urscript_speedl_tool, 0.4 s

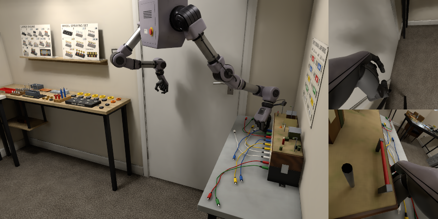R 573 612 1224, 24 97 3, -81 21 -54, 0, tips 13 39 108, 21 52 111, 5 44 64, -12 42 56, -28 40 51. L -50 508 1704, -45 87 -18, -80 -49 -36, 10, tips 15 -29 108, 22 -64 110, 5 -44 74, -11 -40 66, -27 -38 59. Base. Camera 646, -1 35 94, 100 3 0

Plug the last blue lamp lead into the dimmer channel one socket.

speedl(in_tool([-0.039, 0.013, -0.058, 0.00, -0.02, -0.09]), a=5) # right
rq_move(223) # right
set_thumb([0.001, -0.040, 0.008]) # right
set_index([0.005, 0.046, 0.009]) # right
set_middle([0.000, -0.003, 0.022]) # right
set_ring([0.000, -0.005, 0.018]) # right
set_little([0.003, -0.003, 0.016]) # right
speedl(in_tool([0.000, 0.000, 0.000, 0.00, 0.00, 0.00]), a=5) # left
rq_move(227) # left
set_thumb([0.000, 0.000, 0.000]) # left
set_index([0.000, 0.000, 0.000]) # left
set_middle([0.000, 0.000, 0.000]) # left
set_ring([0.000, 0.000, 0.000]) # left
set_little([0.000, 0.000, 0.000]) # left
set_base([0.000, 0.000, 0.000])
